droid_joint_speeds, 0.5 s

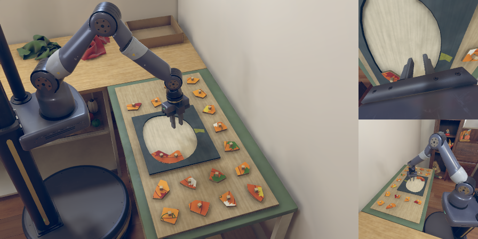R joints 36 52 79 -6 45 -125, 469 -313 878, 1 -10 -100, 100 5 0, 27. Torso joints 540. Base. Camera -106 -1264 1915, 39 63 -67, 85 -53 0

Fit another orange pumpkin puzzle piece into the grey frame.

[-0.48, 0.07, -0.16, 0.08, 0.18, 0.98, 0.76, 0.000, 0.000, 0.000, 0.000]
